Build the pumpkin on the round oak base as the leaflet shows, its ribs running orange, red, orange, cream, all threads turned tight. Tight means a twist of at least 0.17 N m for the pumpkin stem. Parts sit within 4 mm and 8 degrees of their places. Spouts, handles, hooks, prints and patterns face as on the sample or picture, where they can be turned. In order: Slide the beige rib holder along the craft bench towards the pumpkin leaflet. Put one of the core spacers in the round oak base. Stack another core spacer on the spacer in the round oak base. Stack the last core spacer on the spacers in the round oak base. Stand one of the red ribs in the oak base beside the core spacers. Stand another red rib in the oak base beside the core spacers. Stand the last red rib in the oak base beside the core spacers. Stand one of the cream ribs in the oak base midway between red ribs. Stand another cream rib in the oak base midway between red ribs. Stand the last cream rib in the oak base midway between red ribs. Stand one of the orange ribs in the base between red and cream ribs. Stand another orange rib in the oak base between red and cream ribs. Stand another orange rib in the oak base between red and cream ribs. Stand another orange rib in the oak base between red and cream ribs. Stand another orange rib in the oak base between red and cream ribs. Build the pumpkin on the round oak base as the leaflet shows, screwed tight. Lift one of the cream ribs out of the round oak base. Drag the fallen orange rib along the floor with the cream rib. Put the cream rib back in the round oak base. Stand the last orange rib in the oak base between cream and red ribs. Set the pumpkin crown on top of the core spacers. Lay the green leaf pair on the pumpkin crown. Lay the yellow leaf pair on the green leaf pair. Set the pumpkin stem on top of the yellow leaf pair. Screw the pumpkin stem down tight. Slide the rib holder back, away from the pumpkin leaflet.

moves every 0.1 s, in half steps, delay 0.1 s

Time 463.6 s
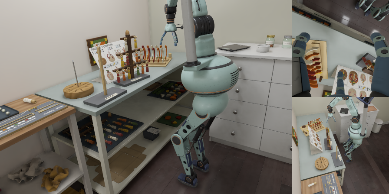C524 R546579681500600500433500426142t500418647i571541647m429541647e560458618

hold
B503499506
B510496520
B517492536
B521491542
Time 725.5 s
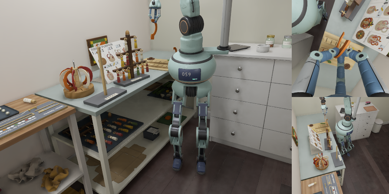C524 R513532680487598485425501567000t500489647i505504645m495504645e559448614

R452440420492514500500
R454444417492514500500
R453448415491514498500
R453452415489514498500
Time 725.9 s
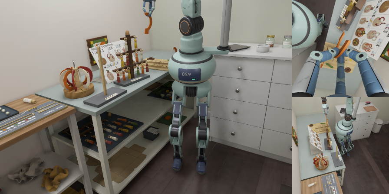C524 R504521664486597482432504573000t500489647i505504645m495504645e562447606

R453456413489514498500
R452458411492514500500
R450462410492514500500
R445470407491514498500
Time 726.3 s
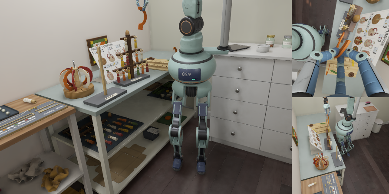C524 R494511645486597478440510579000t500489647i505504645m495504645e566447600

R440480410491514498500
R434492413491516498500
R429504414493516497500
R424520421496514499500
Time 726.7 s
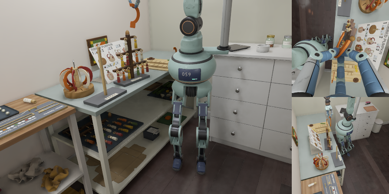C524 R482506625486596475449515585000t500489647i505504645m495504645e566448599

R421534430498514498500
R419548438500516498500
R416558445500516498500
R416562453502514498500
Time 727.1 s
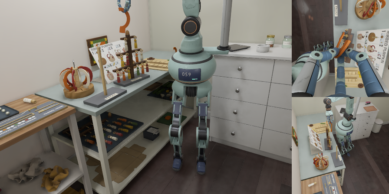C524 R463514608486596476460517590000t500489647i505504645m495504645e554449602

R416568457502514500500
R419572462504512499500
R420576466504512499500
R419578469504512499500
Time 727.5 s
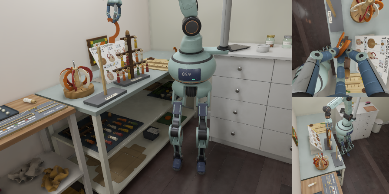C524 R448526600486597479469516594000t500489647i505504645m495504645e541452602

R419578473504512501500
R422582474506512501500
R422582474506512501500
R422584476506512501500
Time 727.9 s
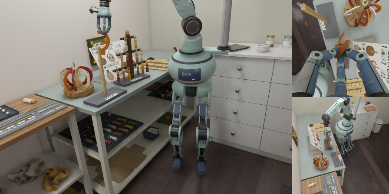C524 R429544593486598484478512597000t500489647i505504645m495504645e520463599

R424586478504512501500
R425586480504512501500
R427586481506512501500
R431586483506510501500
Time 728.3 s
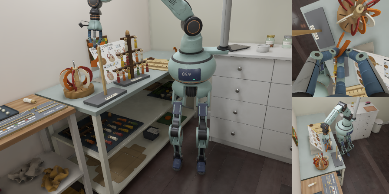C524 R415559589485598488486509599000t500489647i505504645m495504645e507473597

R438582485504508501500
R453574491504508501500
R466568494
R481554497
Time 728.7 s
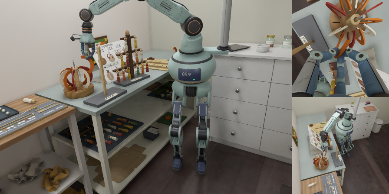C524 R402576585485599494493505600000t500489647i505504645m495504645e494489595

R494540499
R500520500
hold
hold
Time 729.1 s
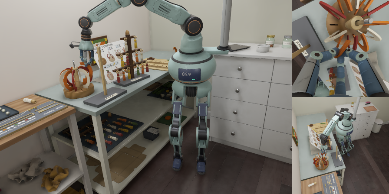C524 R400585585485599494493505600000t500489647i505504645m495504645e491494594

hold
R498504502
R498510502
R498512502
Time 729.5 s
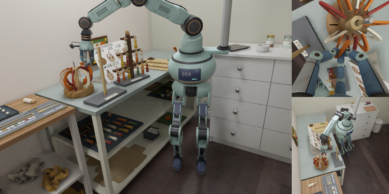C524 R400586585484599494493505600000t500489647i505504645m495504645e491494594

R498510502
R496510503
R498510502
R498510502
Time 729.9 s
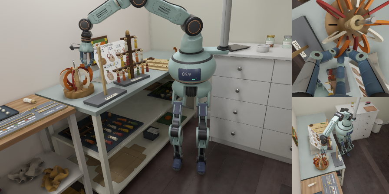C524 R399588585484599494493505600000t500489647i505504645m495504645e490496594

R500512502
R500512500
R500500500i482488486
hold
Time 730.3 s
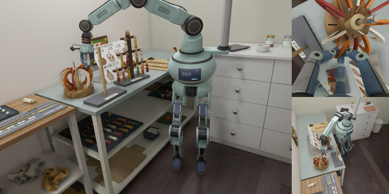C524 R400589586484599494493505600000t500489647i505504645m495504645e490496595

hold
hold
hold
hold
R500492498
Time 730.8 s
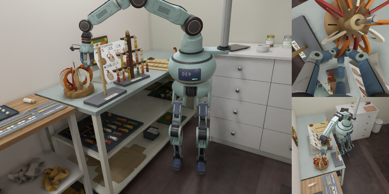C524 R399589586484599494493505600000t500489647i505504645m495504645e490496595

R500486498
R500488500
hold
hold
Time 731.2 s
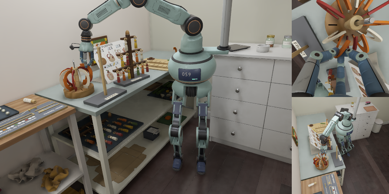C524 R399587586484599494493505600000t500489647i505504645m495504645e490496595

hold
R500502500
R500504500500500498500
R500506500499500496500
R500508500
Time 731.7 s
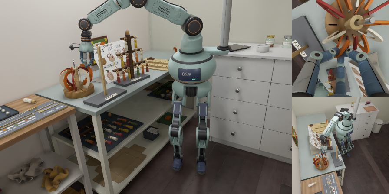C524 R399588586485599494493505600000t500489647i505504645m495504645e490496595

R500510500500500498500
R500510500
R500510500
R500500500
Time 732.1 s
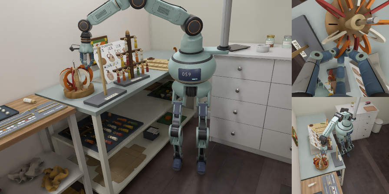C524 R399589586487599493493506600000t500489647i505504645m495504645e489498595

hold
hold
hold
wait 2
R500494500
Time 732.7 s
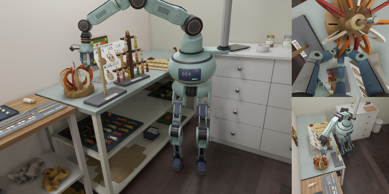C524 R399589586487599493493506600000t500489647i505504645m495504645e489498595

R500486500
hold
hold
hold
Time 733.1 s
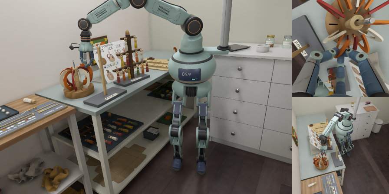C524 R399587586487599493493506600000t500489647i505504645m495504645e489497595

R500500500
hold
R500502500
R500506502500498498500
R500508502
R500506502
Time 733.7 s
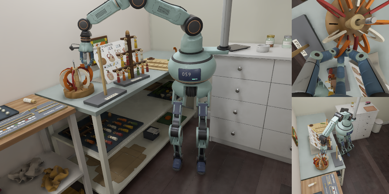C524 R400588586487599493493506600000t500489647i505504645m495504645e489497595

R500508502
R500510500
R500510500
R500500500
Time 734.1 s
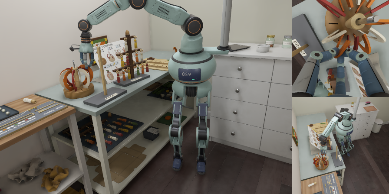C524 R400589586487599493493506600000t500489647i505504645m495504645e489498595

hold
hold
hold
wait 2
R498494500
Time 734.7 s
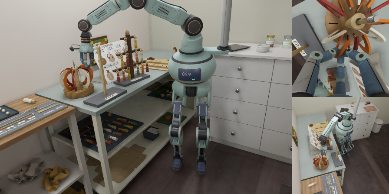C524 R400589586488599493493506600000t500489647i505504645m495504645e489498595

R500488500
R500490500
hold
hold
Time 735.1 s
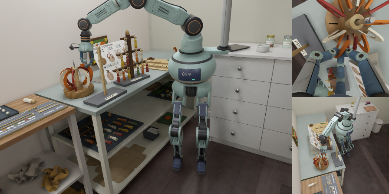C524 R399587586488599493493506600000t500489647i505504645m495504645e489497595

hold
R500502500500500498500
R500504500
R500506502501498496500
R500508502
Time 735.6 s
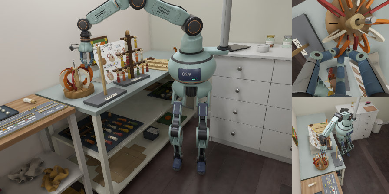C524 R400588586489599493493506600000t500489647i505504645m495504645e489498595

R500510500
R502510500
R500500500
hold
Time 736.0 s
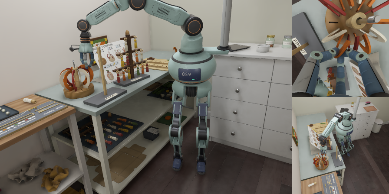C524 R400589586490599493492506599000t500489647i505504645m494504645e488499595

hold
hold
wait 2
R502494500
R502490500
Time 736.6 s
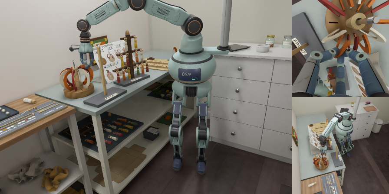C524 R400589586490599493492506600000t500489647i505504645m494504645e488499595

R500492500
hold
hold
hold
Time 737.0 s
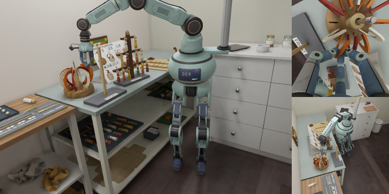C524 R400588586490599494492506600000t500489647i505504645m495504645e488499595

R500502498499502496500
R500506498500504492500
R500510498
R500510498
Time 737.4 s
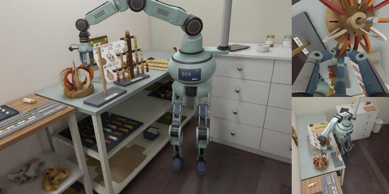C524 R400588586493600494494506600000t500489647i505504645m495504645e487501595

R500510500
R500510500
R500510500
R500510500
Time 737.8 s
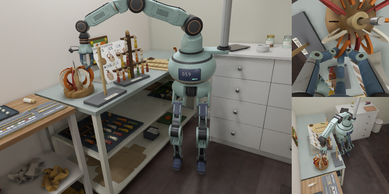C524 R400591586494600494494506600000t500489647i505504645m495504645e486503595

R500510500
R500512500
R500512500
R500512500
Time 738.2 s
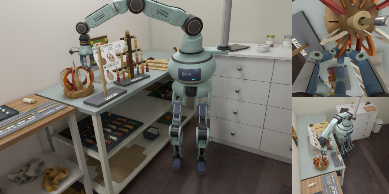C524 R400593586493600494494506600000t500489647i505504645m495504645e486504595

R502512500m518488486
R502500500
hold
R500500500
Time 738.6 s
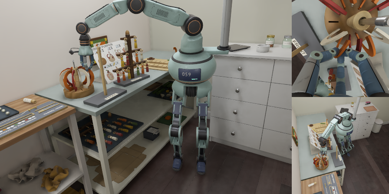C524 R400593586493600494494506600000t500489647i505504645m495504645e486504595

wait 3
Rt500509496i490494494m510494494
Rt500501500i499500500m501500500
Rt500498500i502501500m498501500
Rt500496499i503502499m497502499
Ri503501499m497501499
hold
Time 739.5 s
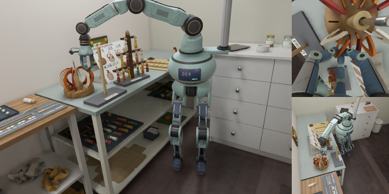C524 R400593586493600494494506600006t500486647i507506645m492506645e486504595

Ri503501501m497501501
Ri504501501m497501501
Rm497501501
Ri503501501
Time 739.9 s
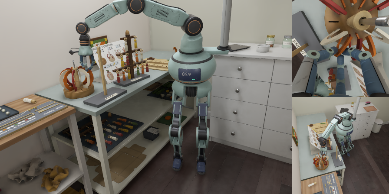C524 R400593586493600494494506600012t500484646i511507646m489507646e486504595

R500492500
R500478502m499500501
R503462506t500493500i507504500m492504500
R506450511m493504500
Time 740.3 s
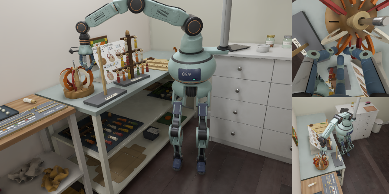C524 R400591586493600494494506600014t500484646i513508646m487508646e486503595

R515442528498498498500i506503500m494503500
R526436548
R535436567498496498500
R541440578498494498500
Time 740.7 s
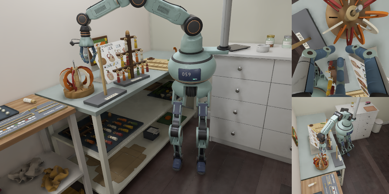C524 R403579592494600493493507600029t500477646i520511646m481511646e490494598

R546446581498494498500
R548452582500494498500
R553458586500492498500
R555464585498490498500
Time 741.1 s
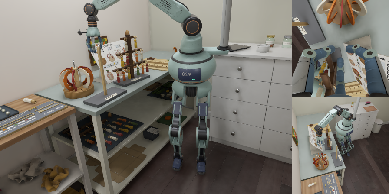C524 R414566611494599491488508599030t500477646i520512646m480511646e501478608

R557470587497490496500
R559474586497488496500
R559480584496486499500
R563484584496486499500
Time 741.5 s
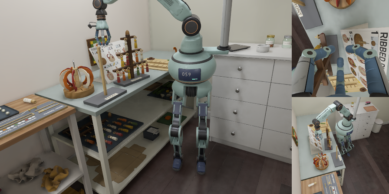C524 R426560628496599488481511598030t500477646i520512646m480511646e507472614

R567488585498486498500
R567492583498486498500
R568494581498486498500
R572496578498484498500
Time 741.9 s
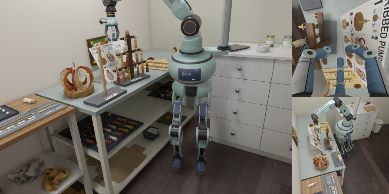C524 R440558646498599485470514595030t500477646i520512646m480511646e515466621

R576500577498484500500
R575502575498484500500
R577504573498484500500
R578504568498482500500
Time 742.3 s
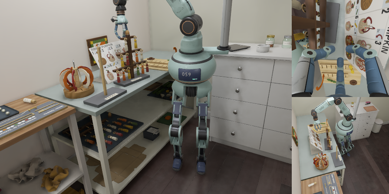C524 R456557663499598483459515590030t500477646i520512646m480511646e523463628

R582504568498482500500
R584506565498484500500
R587510563498484500500
R589510560498484500500
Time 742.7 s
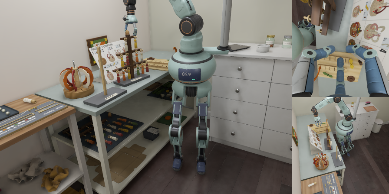C524 R476559679500598480447517583030t500477646i520512646m480511646e531460636

R589510558498484502500
R591512558498482502500
R592514556500482502500
R594516553500484500500
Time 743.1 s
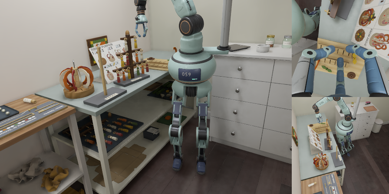C524 R493561690500598479437517576030t500477646i520512646m480511646e536459640

R591516550500484500500
R593518549498484502500
R593520549500484502500
R593524549500486502500
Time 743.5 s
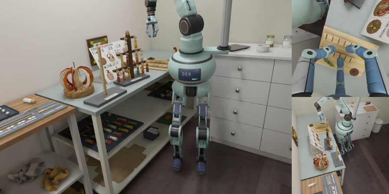C524 R517565703501598478427516567030t500477646i520512646m480511646e546460649

R590526546500486502500
R592532545500486502500
R588538542500488502500
R585548539500490500500
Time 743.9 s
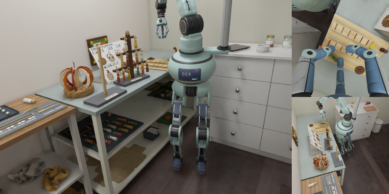C524 R534570711501598478421514560030t500477646i520512646m480511646e551461655

R569554532500492500500
R551560521
R529554511
R511544502502498500500
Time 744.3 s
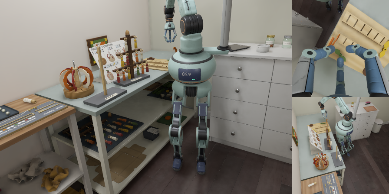C524 R550583718501597477418514555030t500477646i520512646m480511646e557468667

R502526498
R500510498
R500502498
hold
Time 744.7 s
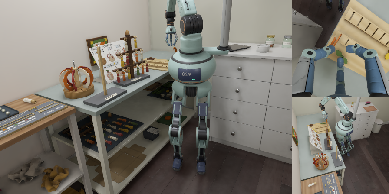C524 R551588718501598478417513554030t500477646i520512646m480511646e557469668

R500500500
R504500497
R509500494503500504500
R516498489505500507500
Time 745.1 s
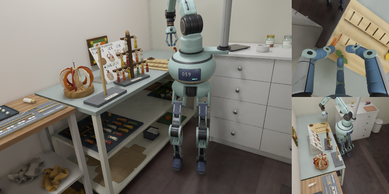C524 R551588718501598478417513554030t500477646i520512646m480511646e558469668

R522498486506500509500
R521498484506500509500
R518500488503500507500
R511500492503498504500
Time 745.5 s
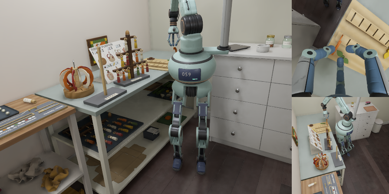C524 R555588715495598482416506555030t500477646i520512646m480511646e561466665

R506500497
R500500500500500500500
R500500500
hold
